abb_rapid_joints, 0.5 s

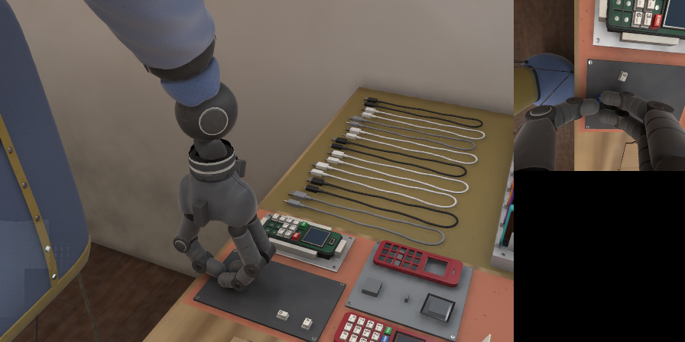R joints 133 3 -110 134 -50 17 -137, 435 119 6, 7 1 -100, 100 -6 7, 0, tips 0 -12 160, 15 11 161, -15 9 160. Torso joints 484. Camera 709 -463 573, -31 80 -52, 93 37 1
MoveAbsJ [133.1,3.0,-110.1,133.6,-50.5,16.6,-136.8], vmax, fine, tool0;
g_MoveTo 0.0;
Set_thumb [0.0,-11.8,159.5];
Set_index [15.2,11.3,161.1];
Set_middle [-15.2,8.9,160.1];
Set_torso [484.2];

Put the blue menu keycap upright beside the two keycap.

MoveAbsJ [133.9,3.2,-110.1,133.6,-50.0,17.3,-136.8], vmax, fine, tool0;
Set_thumb [0.0,-8.9,157.1];
Set_index [15.2,7.4,158.8];
Set_middle [-15.2,7.9,159.3];
